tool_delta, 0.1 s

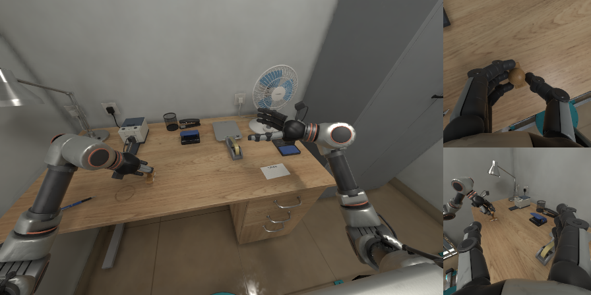R 126 283 443, -93 7 36, 36 -2 93, 126, tips 0 -75 145, 23 74 147, 0 74 147, -23 74 147. L -312 463 397, 14 85 50, 96 0 -27, 26, tips 0 22 144, 23 -12 144, 0 -22 147, -23 -12 144. Camera 576, 0 66 75, 100 0 0

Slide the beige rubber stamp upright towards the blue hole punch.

R500500500 L500500500500500500485t500491498i500501500m500512497r500501500
